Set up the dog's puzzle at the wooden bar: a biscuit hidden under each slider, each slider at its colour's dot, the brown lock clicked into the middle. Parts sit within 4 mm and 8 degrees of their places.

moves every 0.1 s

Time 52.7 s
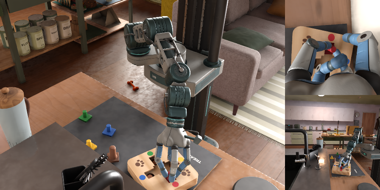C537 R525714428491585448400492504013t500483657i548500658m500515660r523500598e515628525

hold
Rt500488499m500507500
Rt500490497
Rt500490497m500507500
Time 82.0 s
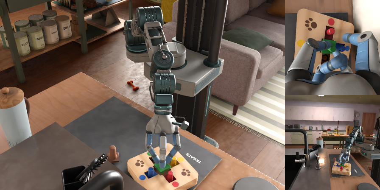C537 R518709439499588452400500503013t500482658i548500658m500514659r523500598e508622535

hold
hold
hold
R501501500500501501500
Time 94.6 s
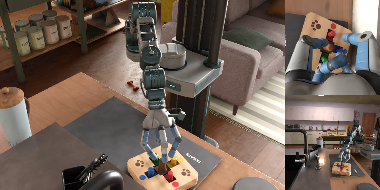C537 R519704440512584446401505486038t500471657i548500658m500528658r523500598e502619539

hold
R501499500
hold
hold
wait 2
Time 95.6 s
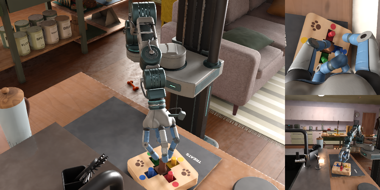C537 R519704439512584446401505486022t500482659i548500658m500522659r523500598e502619539

Rm500492500
Rt500506498m500491499
Rm500489497
hold
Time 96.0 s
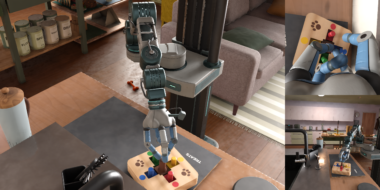C537 R519704439512584446401505486001t500492657i548500658m500512658r523500598e502619539

Rm500495498
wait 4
R500501500
hold
hold
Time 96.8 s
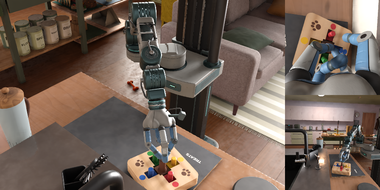C537 R519704439512584446401505486000t500492657i548500658m500509657r523500598e502619539

hold
R499501500
R499503501
R500505501
R501506501
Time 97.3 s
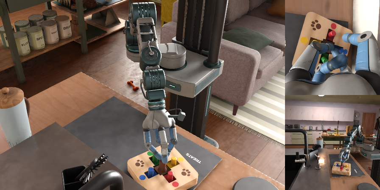C537 R519705440512583446401505486000t500492657i548500658m500509657r523500598e502619539

R500507501
R500509501t500501500m500497499
R500511501m500495498
R500513501t500501500m500494497
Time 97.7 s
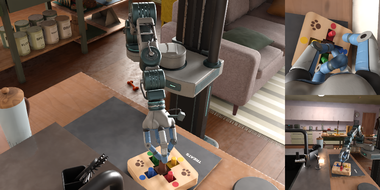C537 R518705440512583445401505486000t500492657i548500658m500509657r523500598e502620539

R500516501m500492496
R500518501m500491495
R500521501
R500523501
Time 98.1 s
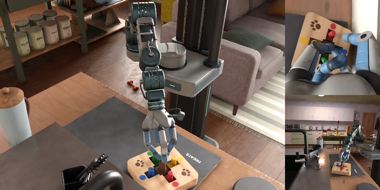C537 R518705440512582444401505486000t500492656i548500658m500509657r523500598e502620539

R500502498501500500500
R500501499502500501500m500497499
Rm500496499
R501502500
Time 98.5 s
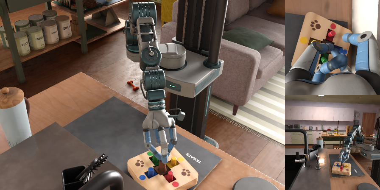C537 R518705439511583445401504486000t500492657i548500658m500508656r523500598e502619539

Rm500496499
Rt500501500
R501502500501500500500m500496498
R501501500502500500500t500501499
R501499500m500496497
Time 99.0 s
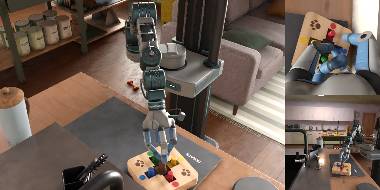C537 R518705439511584446401504486000t500491657i548500658m500507657r523500598e502619539

R501495501m500498498
R501490501m500500499
R500492500
Rm500499500
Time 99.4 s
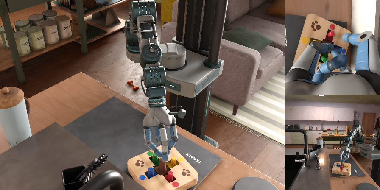C537 R519702440511584446401504486000t500491657i548500658m500508656r523500598e502618540

R500500500m500499500
hold
hold
R500491501t500479501i481500500m500521501r469500549
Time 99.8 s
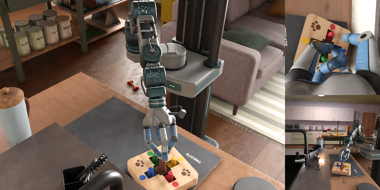C537 R519702440511584446401504486000t500491657i547500658m500509657r523500600e502618540

R499480502t500465502i493500500m500527500r441500558
R499467508t500466500i503500499m500535500r440500546
R498460514m500524500r454500520
R498458520i507500500r473500506
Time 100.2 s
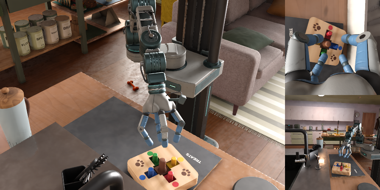C537 R518688444511583446401504486071t500454657i545500657m500544658r463500656e501612546

R498462523i503500500
R497471521
R498481517
R499491509r499500500
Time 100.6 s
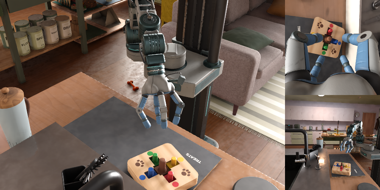C537 R517677452511583446401504486075t500453657i547500657m500547658r453500657e500606556

R499497503
hold
hold
hold
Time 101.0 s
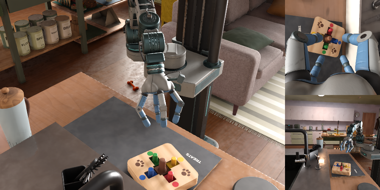C537 R517677452511584446401504486075t500453657i547500657m500547658r453500657e500605557

hold
hold
hold
hold
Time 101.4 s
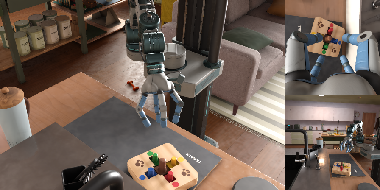C537 R517677452511584446401504486075t500453657i547500657m500547658r453500657e500605557

hold
hold
hold
hold
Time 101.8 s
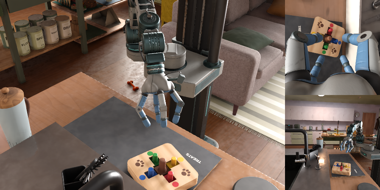C537 R517677452511584446401504486075t500453657i547500657m500547658r453500657e500605557

done
